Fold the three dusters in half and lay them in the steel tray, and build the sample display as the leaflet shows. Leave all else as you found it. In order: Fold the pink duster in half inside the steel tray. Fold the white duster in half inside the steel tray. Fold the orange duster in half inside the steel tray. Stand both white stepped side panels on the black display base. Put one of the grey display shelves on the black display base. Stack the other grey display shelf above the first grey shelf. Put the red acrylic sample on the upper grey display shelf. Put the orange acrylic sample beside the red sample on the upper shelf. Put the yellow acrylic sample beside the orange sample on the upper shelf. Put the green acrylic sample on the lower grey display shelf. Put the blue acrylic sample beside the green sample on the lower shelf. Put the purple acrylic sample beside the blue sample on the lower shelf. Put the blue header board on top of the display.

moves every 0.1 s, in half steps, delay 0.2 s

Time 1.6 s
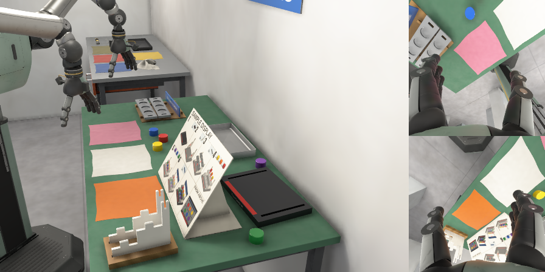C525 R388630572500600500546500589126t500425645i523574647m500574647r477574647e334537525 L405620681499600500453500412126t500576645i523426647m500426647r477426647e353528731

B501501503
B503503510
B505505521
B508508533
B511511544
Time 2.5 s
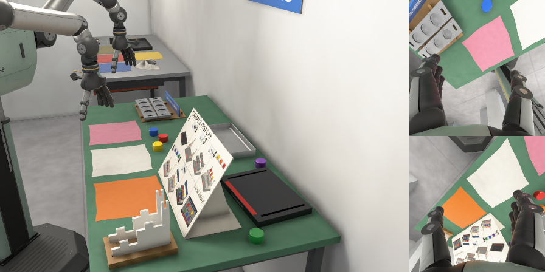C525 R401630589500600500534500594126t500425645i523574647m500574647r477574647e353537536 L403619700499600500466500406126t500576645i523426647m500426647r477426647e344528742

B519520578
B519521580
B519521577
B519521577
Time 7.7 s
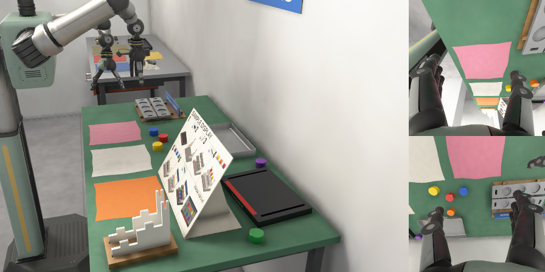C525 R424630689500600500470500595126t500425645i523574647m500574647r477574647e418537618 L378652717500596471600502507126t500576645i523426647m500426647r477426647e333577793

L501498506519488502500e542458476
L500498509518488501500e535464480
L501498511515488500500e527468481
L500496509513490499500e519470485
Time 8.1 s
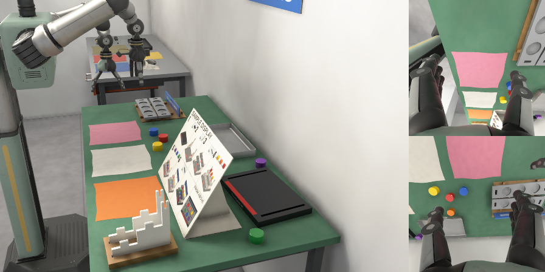C525 R424630689500600500470500595126t500425645i523574647m500574647r477574647e418537618 L378653718499599488598504520126t500576645i523426647m500426647r477426647e344567788

L501496506511492499500e518480487
L500496504508496498500
L501498502504498500500
hold
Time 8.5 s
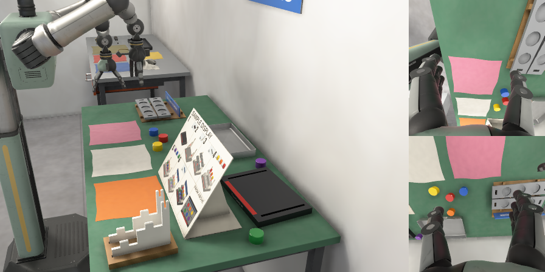C525 R424630689500600500470500595126t500425645i523574647m500574647r477574647e418537618 L379653721500600498596501528126t500576645i523426647m500426647r477426647e348561785

L497498499
hold
hold
hold
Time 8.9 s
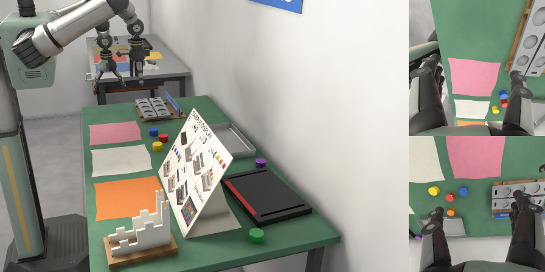C525 R424630689500600500470500595126t500425645i523574647m500574647r477574647e418537618 L379653722499600500596501529126t500576645i523426647m500426647r477426647e349561784

hold
L498498496
L498498495
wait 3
R496502495500496500500t500503500i500497500m500497500r500497500 L498498496t500496500i500504500m500504500r500504500e501490497
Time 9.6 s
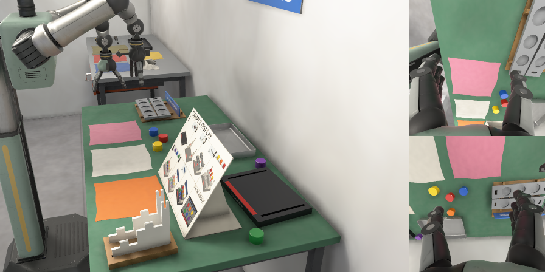C525 R424630689500600500470500595126t500425645i523574647m500574647r477574647e418537618 L379652721500600500596500529126t500576645i523426647m500426647r477426647e349561784

R492506493500492500500t500507500i500493500m500493500r500493500 L499500494t500493500i500507500m500507500r500507500e504484494
R490510487500486500500t500510500i500490500m500490500r500490500 L500502491t500490500i500510500m500510500r500510500e507484492
R487514482500478500500t500511500i500490500m500490500r500490500 L500504491t500490500i500510500m500510500r500510500e509488491
R483520477500472500500t500509499i500490499m500490499r500490499 L501506488t500491500i500510500m500510500r500510500e513490490
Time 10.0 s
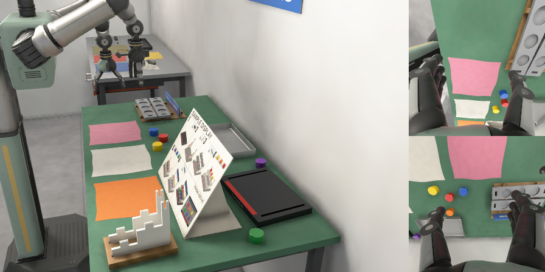C525 R423631689500600500465500594121t500429645i523568647m500568647r477568647e418537617 L379653721500600500596500529121t500571645i523432647m500432647r477432647e350559783

R480524476500470500500t500507500i500490500m500490500r500490500 L501508488t500492500i500510500m500510500r500510500e513490490
R478524477500468500500t500506500i500489500m500489500r500489500 L501506488t500494500i500511500m500511500r500511500e513490490
R478522475500468500500t500506500i500489500m500489500r500489500 L501506488t500494500i500511500m500511500r500511500e513490490
R478524475501468502500t500507500i500489500m500489500r500489500 L501506488t500493500i500511500m500511500r500511500e515498489
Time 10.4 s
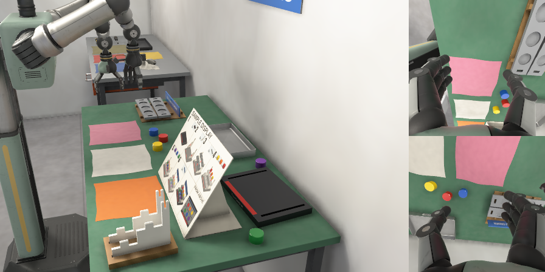C525 R420635685500600500449500586100t500439645i523557647m500557647r477557647e419538615 L379654719500600500596500529101t500561646i523442647m500442647r477442647e352556781

R478526475501466502500t500508499i500489500m500489500r500489500 L501508488t500492499i500511500m500511500r500511500e514502492
R480524476502468499500t500508499i500489500m500489500r500489500 L501508488t500492499i500511500m500511500r500511500
R478524477500468500500t500509500i500488500m500488500r500488500 L501508488t500491500i500512500m500512500r500512500
R478522477500468500500t500510500i500495500m500495500r500495500 L500508487t500491500i500505500m500505500r500505500
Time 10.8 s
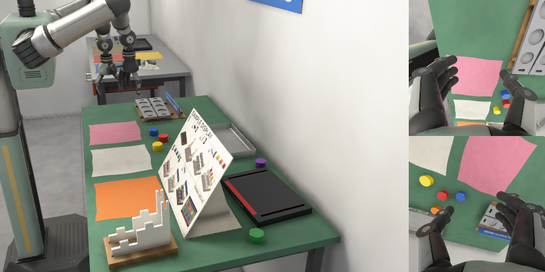C525 R415641680500600500428500569078t500447645i523543647m500543647r477543647e420539612 L380656717499600500596501529078t500553645i523457647m500457647r477457647e355555779

R478524477500468500500t500510500i500495500m500495500r500495500 L500508487t500490500i500505500m500505500r500505500
R480524476500468500500t500510500i500497500m500497500r500497500 L501506488t500490500i500504500m500504500r500504500
R479524474500466500500t500510500 L501506488t500490500
R480522476500468500500t500502500 L501508488t500498500
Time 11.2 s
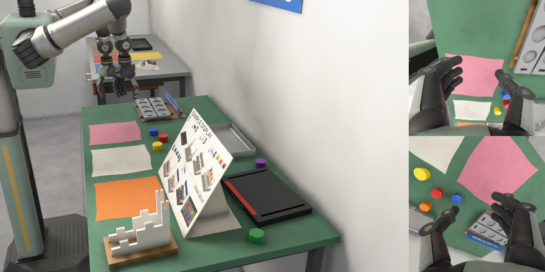C525 R411647675500600500413500550059t500457645i523534647m500534647r477535647e421540610 L380658715499600500596501529060t500543645i523465647m500465647r477465647e358556777

R478524477500468500500t500509498i500493499m500493499r500493499e503504497 L501508488t500491499i500506499m500506499r500506499
R478524477500468500500t500502500i500499500m500499500r500499500e503504497 L501506488t500498500i500501500m500501500r500501500
R478522477500468500500t500503500i500499500m500499500r500499500e505506496 L501506488t500497500i500501500m500501500r500501500
R478522477501470502500i500502500m500502500r500502500e505508496 L501508488t500499500i500498500m500498500r500498500
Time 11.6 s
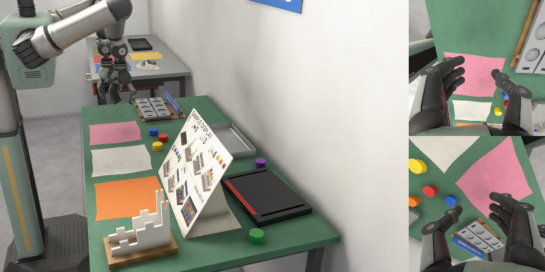C525 R407652670500600500404500527047t500465645i523530646m500530646r477530646e422541609 L381660713499600500596501529048t500536645i523470647m500470647r477470647e360557776

R478524477501468502500t500501500 L501508488i500498500m500498500r500498500
R480524476500468500500 L499508489
R480524476500468500500 L501508488t500499500
R479524479500468500500 L501508488
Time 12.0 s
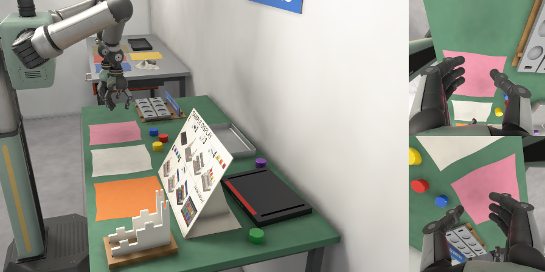C525 R403658666500600500400500503047t500466645i523531647m500531647r477531647e423543608 L382662711499600500596501529048t500534645i523469647m500469647r477469647e363558774

R479526479500470500500 L501510488
R481532482500474500500 L503518483
R483538488500480500500 L505528478
R491548495500486500500 L507542473
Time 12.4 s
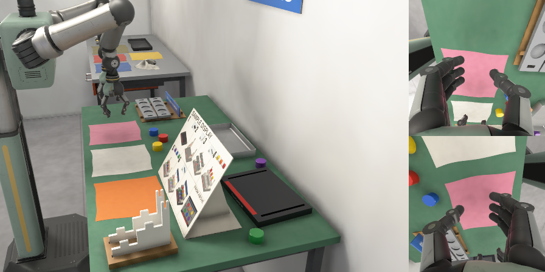C525 R399664661500600500402500480047t500466645i523531646m500531646r477531646e424546609 L382665708499600500596501529048t500534645i523468647m500468647r477468647e366560772

R495554502e509538524 L507550468e536550473
R495552504502498499500 L506550469
R494546505 L505546472
R495532502 L503532479
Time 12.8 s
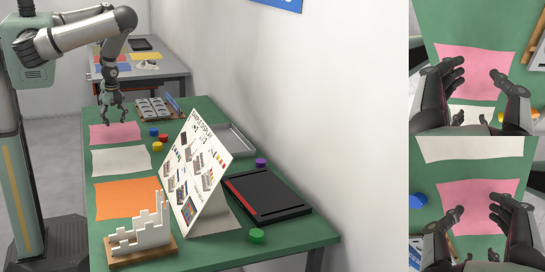C525 R397675661500600500404500471047t500466645i523531646m500531646r477531646e426553613 L384674702499600500596501529048t500534645i523468647m500468647r477468647e373567767

R496520502 L501520484
L500508491
L498502496
hold
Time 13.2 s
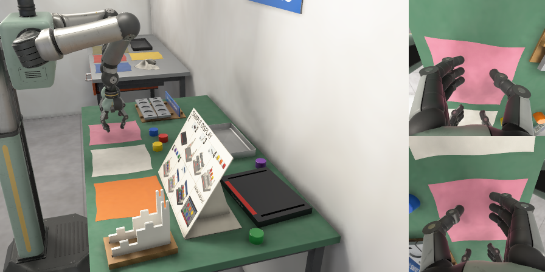C525 R397681662500600500404500471047t500466645i523531646m500531646r477531646e427559616 L385681699499600500596501529048t500534645i523468647m500468647r477468647e377574762

hold
hold
hold
R497498497 L498498501
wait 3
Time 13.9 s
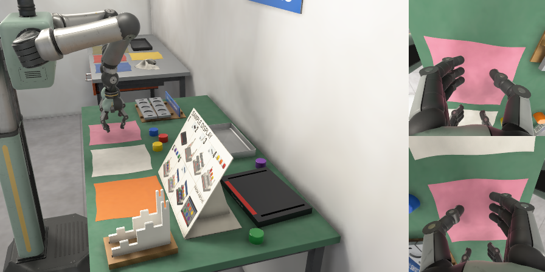C525 R396681662500600500404500471047t500466645i523531646m500531646r477531646e427559616 L385681698499600500596501529048t500534645i523468647m500468647r477468647e377574762

R497508499 L497508499
R497518499 L496518500
R497530499e508536498 L495530502
R497536499e510552493 L493536503
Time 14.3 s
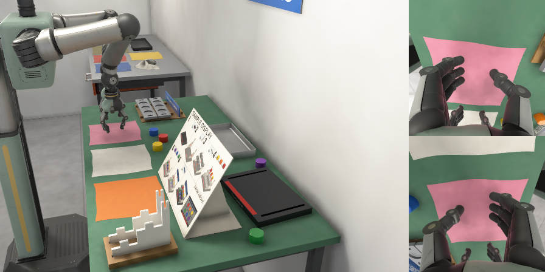C525 R396682662500600500404500471047t500466645i523531646m500531646r477531646e427560616 L385682699499600500596501529048t500534645i523468647m500468647r477468647e377575762

R497534499e507544497 L492536502
R497530499e503536501 L495530498
R499520498e503526497 L497518499
R497510499e503526492 L496510500
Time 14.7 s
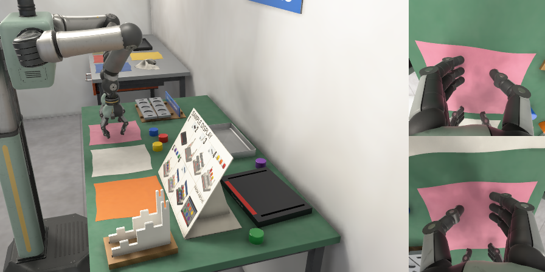C525 R396689662500600500404500471047t500466645i523531646m500531646r477531646e428568616 L384689699499600500596501529048t500534645i523468647m500468647r477468647e378580762

R497506499e504524489 L497506499
R497508497e503524492 L497508499
R500504500 L499506498
R500504500
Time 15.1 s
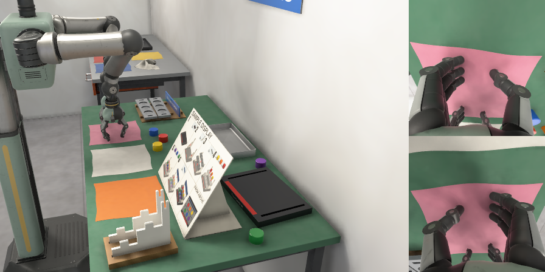C525 R396692662500600500404500471047t500466645i523531646m500531646r477531646e429574615 L384692699499600500596501529048t500534645i523468647m500468647r477468647e378583762

L499500498
R497500499
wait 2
R499502498 L498500501
hold
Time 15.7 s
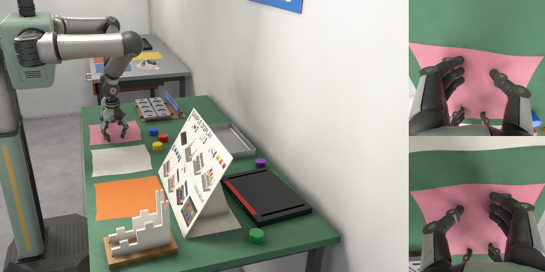C525 R396693662500600500404500471047t500466645i523531646m500531646r477531646e429576614 L384693699499600500596501529048t500534645i523468647m500468647r477468647e378583762

R497504499t500501500m500501500 L497502499
R497506499r500501500 L499504498
hold
Ri500501501
Rm500501501r500501501
hold
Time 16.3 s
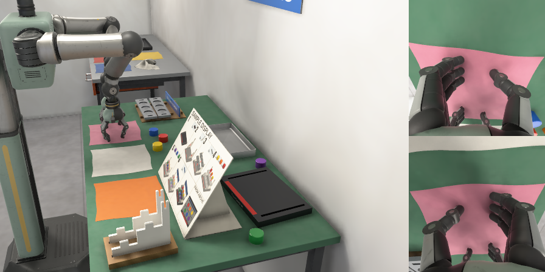C525 R396693662500600500404500471048t500466645i523532646m500532646r477532646e429576614 L384694699499600500596501529047t500534645i523468646m500468647r477468647e378583762

Rt500502501i500499501m500499501r500499501 Lt500498500i500501500m500502500r500502500
Rt500505500i500495500m500495500r500495500 Lt500495500i500505500m500505500r500505500
hold
Rt500502500i500495500m500494500r500495500 Lt500495500m500505500r500505500
Rt500501500i500495500r500495500 Lt500495500i500505500m500505500r500505500
Ri500495500m500494500r500495500 Lt500494500m500505500r500505500
Ri500494500r500494500 Lt500499500i500505500m500505500r500505500
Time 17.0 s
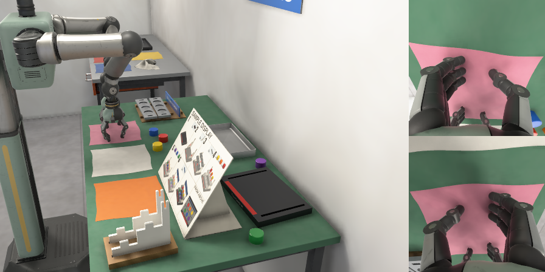C525 R396693662500600500404500471046t500466645i523530647m500530647r477530647e429576614 L384694699499600500596501529043t500532645i523470647m500471647r477471647e378583762

Rt500501500m500494500r500494500 Li500505500m500505500r500505500
Ri500494500m500498500r500494500 Li500506500m500505500r500505500
Ri500494499m500500499r500494499 Lm500505500r500505500
Ri500493499r500493499 L500504500i500502500m500505500r500505500
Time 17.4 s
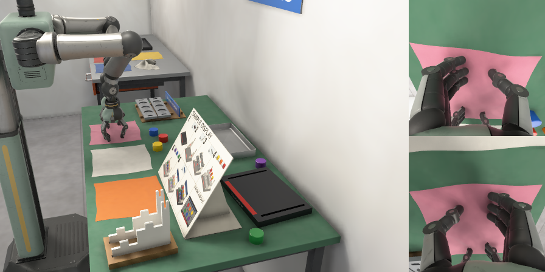C525 R395693662500600500404500471044t500465645i523528647m500527647r477526647e429576614 L384694699500600500596500529036t500531645i523471647m500477647r477476647e378583762

Rt500506499i500496499m500496499r500495499 Li500501500m500505500r500505500
Rt500515496i500493498m500491498r500491497 Lm500505500r500505500
Rt500523493i500490497m500487497r500486496 Lm500505500r500506500
Rt500524493i500489497m500487497r500484496 Lm500505500
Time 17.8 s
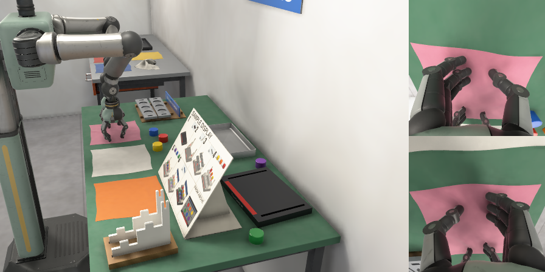C525 R396693662500600500404500471043t500466645i523524647m500526646r477525647e429576614 L384694699499600500596501529031t500532645i523472647m500483647r477482647e378583761

Rt500518494i500489497m500490498r500486497 Lm500505500r500502500
R502502499t500512497i500489498m500491499r500491499 Lm500505500
Rt500508498i500490498m500492499r500492499 Lm500505500r500501499
Rt500489507i500505504m500505504r500506504 Lm500505500
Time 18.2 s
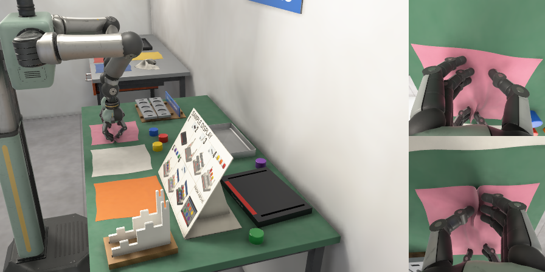C525 R396694662500600500404500471006t500488639i523515644m500512643r477511643e429576614 L384694699499600499596501528025t500532645i523472647m500489647r477483647e378583762

Rt500491507i500505504m500506503r500505504 Lm500505500
Rt500493506i500502503r500501503 Lm500506500
R497500499t500499503i500499502 L499498498500500500500m500506500
Rt500502501i500498501r500497501 L500500500t500497499i500502499m500502499r500501500
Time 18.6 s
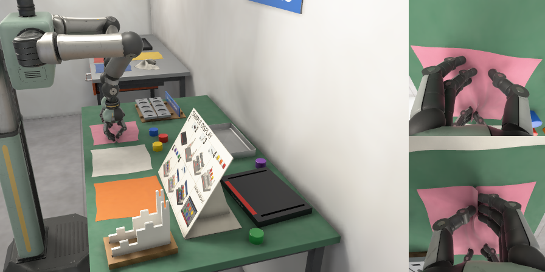C525 R396694662500600500404500471006t500487642i523511645m500511645r477509645e429576614 L384694699499600500596501529019t500531645i523471647m500494647r477484647e378583762

Rt500503501i500497501r500496501 Lt500495499i500502499m500501498r500502499
Rt500504500i500496500r500495500 Lm500500499
Rt500505500i500495500r500494500 Li500502500r500502500
Rt500505500i500494500r500499499 Lt500492498i500505499m500503499r500504499
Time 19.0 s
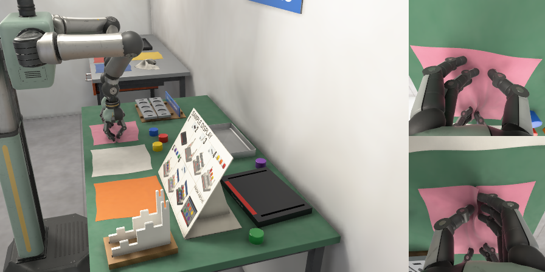C525 R396693662500600500404500471010t500487645i523509647m500515646r477508647e429576614 L384694699499600500596501529014t500529645i523474646m500497646r477484646e378583762

Rt500505500i500495500 Lt500483494i500509498m500508496r500509497
Rt500505500i500494499 Lt500478492i500512497m500511495r500512496
Rt500506500i500499499r500501500 Li500510498m500510496r500510497
L499498498t500487495i500508498m500509497r500508498
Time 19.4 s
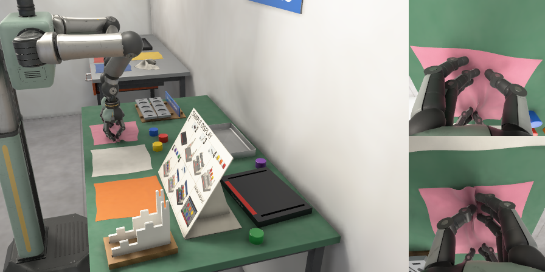C525 R396693662500600500404500471006t500491645i523506647m500515646r477505646e429576614 L384694699499600500596501529003t500521643i523478645m500500645r477489645e378583762

Rt500503499i500496499m500499500r500499500 Lt500488496i500506499m500511496r500506499
Rt500510494i500492497m500494498r500494498 Lt500488495
Rt500517489i500488495m500489496r500489495 Lt500488495i500503500r500503500
Rt500520487i500488494m500488495r500488494 Lt500487495i500503500r500503500
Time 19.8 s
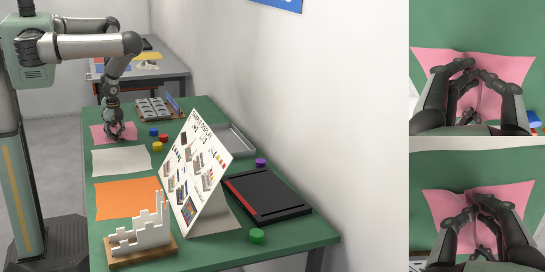C525 R397693662500600500404500471002t500495645i523505647m500515646r477506646e429575614 L384694699499600500596501529000t500512641i523489643m500500646r477500642e378583762

Ri500492496m500488496r500492496
Rt500518489 Li500503500r500502500
Ri500499500 Lt500487494r500503500
Rr500499500 Lt500505504i500495504m500501500r500494505
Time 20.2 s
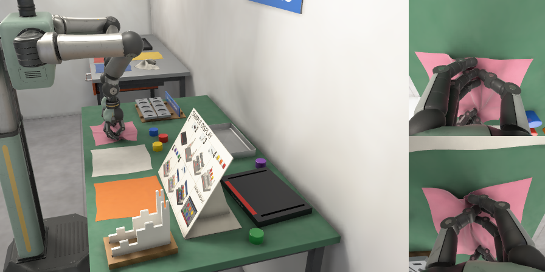C525 R397693662500600500404500471000t500499643i523493641m500515646r477495642e429576614 L384694699499600500596501529000t500511641i523492643m500499647r477503642e378583762

Lt500502504i500497504r500496505
Lt500501503i500499503
Lt500497501i500503501
Lt500495500i500505500
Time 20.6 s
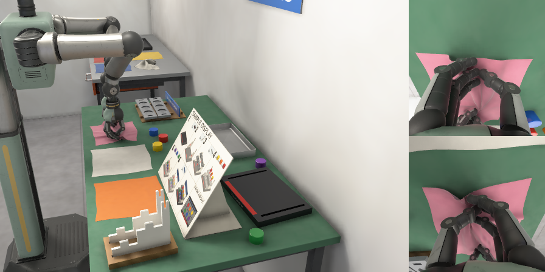C525 R397693662500600500404500471000t500499642i523492641m500515646r477495642e429576614 L384693699499600500596501529000t500514644i523490646m500499647r477500646e378583762

Lt500494500i500506500
Lt500493499i500506499
Lt500493499i500506500
Lt500492499
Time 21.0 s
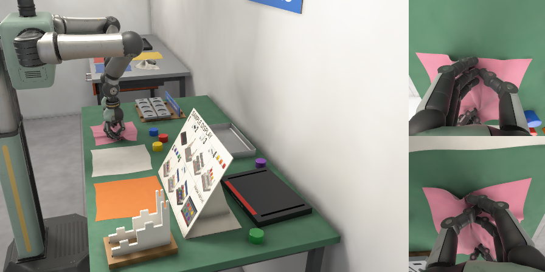C525 R397693662500600500404500471000t500499642i523492641m500515646r477495642e429576614 L384693699499600500596501529000t500512646i523494647m500498648r477500647e378583762

hold
Lt500492499
R495496498 L495496498t500489495i500504498m500508497r500504498
R495490498 L495490498t500480489i500508495m500513493r500508495
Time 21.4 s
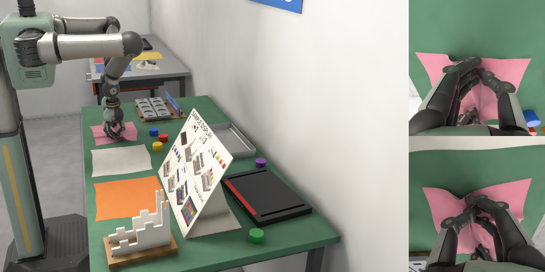C525 R397693662500600500404500471000t500499642i523492641m500515646r477495642e429576614 L384693699499600500596501529000t500510647i523500647m500496648r477500647e378583762

R497486497 L497484499t500475484i500512493m500518490r500512493
R499484498i500499500 L500482500i500509495m500519490r500509495
R499484498 L500482500t500479488i500505498r500505498
R499482498m500485495 L497484499t500481489i500501500r500501500
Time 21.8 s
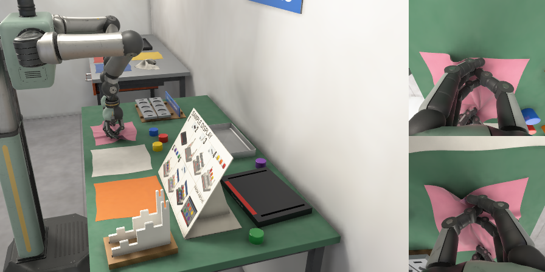C525 R396692662500600500404500471000t500501642i523492641m500517647r477495642e429575614 L384691699499600499596501529000t500504644i523507643m500493649r477507643e378582762

R497482499 L497484499t500482489
R497482499 L499482498m500522490
R497484499 L499482498t500505502i500486506m500507497r500486506
R500484500 L497482499t500506501i500485505m500504497r500485505
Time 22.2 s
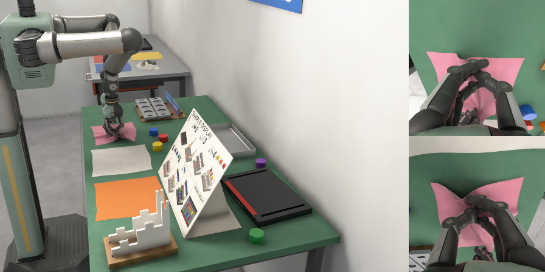C525 R396688662500600500404500471000t500501642i523491641m500517647r477494642e429572613 L384688699499600500596501529000t500501643i523511641m500491650r477511641e377580763

R499484498 L497484499
R497484499 L499484498m500503498
R497490499 L499488498t500498498i500499500m500504498r500499500
Lt500497499m500504498
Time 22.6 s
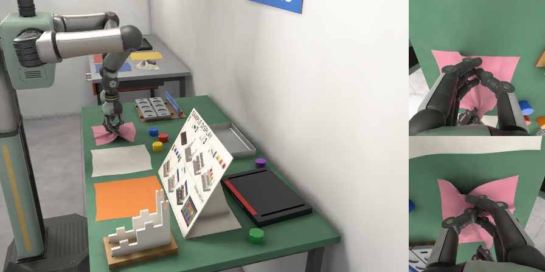C525 R396685662500600500404500471000t500501642i523491641m500517647r477494642e429570612 L384684699499600500596501529000t500507645i523499646m500492648r477499646e377577763

hold
hold
L496502495t500499500i500498501m500502499r500498501
L495502494t500511501i500488502m500492500r500488502
L491504491t500521501i500478501m500479500r500478501
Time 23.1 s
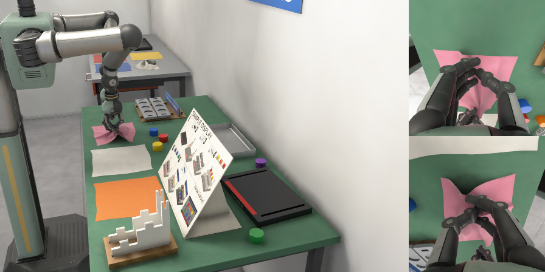C525 R396684662500600500404500471000t500501642i523491641m500517647r477494642e429569612 L384683699499600500596501529000t500506644i523497646m500492648r477497646e377576763

L491506489t500525500i500474500m500476499r500474500
L491508489t500522500
L491506489i500487499m500490499r500487499
L488506488499500498500i500494500r500494500
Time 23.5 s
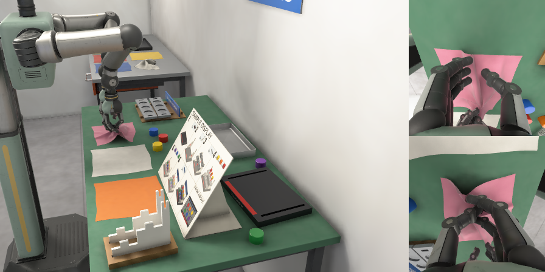C525 R396684662500600500404500471000t500501642i523491641m500517647r477494642e429569612 L383684698499600500596501529027t500521645i523480647m500476648r477480647e378578762

L488506488t500503500
L491506489
L491506489502500499500
L491508491
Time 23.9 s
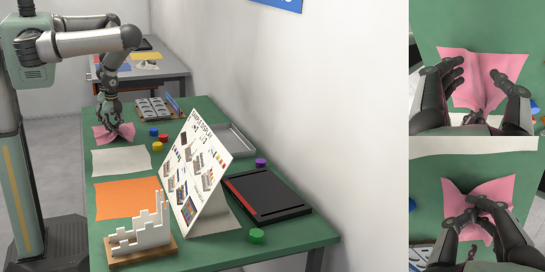C525 R396684662500600500404500471000t500501642i523491641m500517647r477494642e429569612 L381686695500600499596500529050t500535645i523468647m500467647r477468647e379579760

L492510493
L497512497
L497512499
L497512499
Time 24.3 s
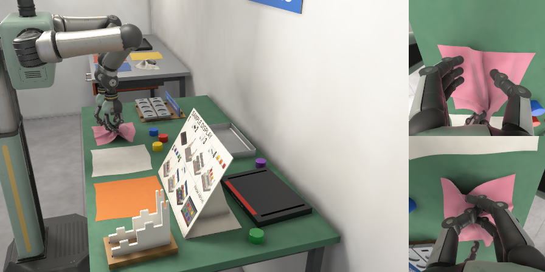C525 R396684662500600500404500471000t500501642i523491641m500517647r477494642e429569612 L379687694500600500596500529050t500535645i523467647m500467647r477467647e381581758

L499512498
L500512500
L498510501
L497508499e502500499
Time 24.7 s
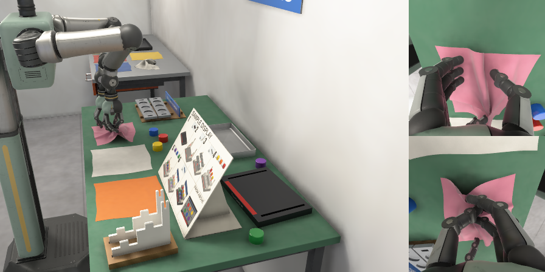C525 R396684662500600500404500471000t500501642i523491641m500517647r477494642e429569612 L379691693500600500596500529050t500535645i523467647m500467647r477467647e381584757

L497506499
L499506498
L499506498
L497504499
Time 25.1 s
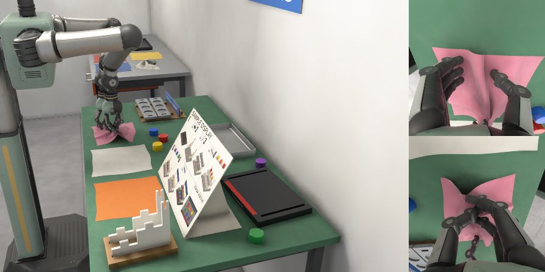C525 R396684662500600500404500471000t500501642i523491641m500517647r477494642e429569612 L379693694500600500596500529050t500535645i523467647m500467647r477467647e381584757

hold
L499504498i500499500r500499500
hold
hold
Lt500496500i500503500m500504500r500503500
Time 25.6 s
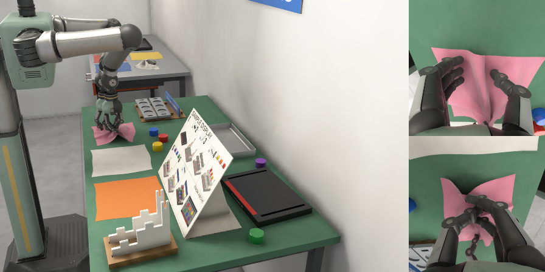C525 R396684662500600500404500471000t500501642i523491641m500517647r477494642e429569612 L379694693500600500596500529050t500535645i523468646m500467647r477468647e381585757

Lt500493500i500507500m500507500r500507500
Lt500490500i500510500m500510500r500510500
L500502500t500488500i500512500m500512500r500512500
Lt500487500i500512500m500505500r500512500
